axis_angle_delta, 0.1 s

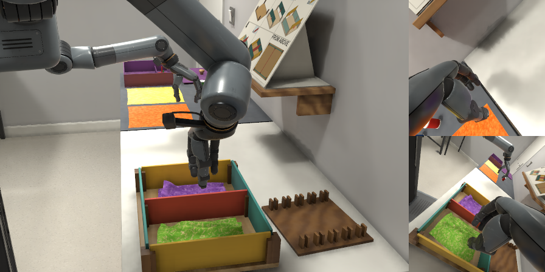R 327 -437 1033, -2 1 -100, 23 97 0, 25, tips 17 26 123, 25 68 124, 6 68 124, -14 68 121. L 600 317 934, -1 0 -100, -91 41 0, 50, tips 17 -13 124, 27 -80 125, 6 -80 124, -16 -80 121. Base. Camera 39 -1104 1416, 37 84 -38, 91 -40 0

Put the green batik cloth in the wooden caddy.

right position: 0.3 -1.0 0.6; rotation: 0.00 0.00 -1.00 13.0; gripper: 2.6; thumb: 0.0 0.0 0.0; index: 0.0 0.0 0.1; middle: 0.0 0.0 0.0; ring: 0.0 0.0 0.0
left position: 0.0 0.0 0.0; thumb: 0.0 -0.1 0.0; index: 0.0 0.0 0.0; middle: 0.0 0.0 0.0; ring: 0.0 0.0 0.0
base: 0.0 0.0 0.0
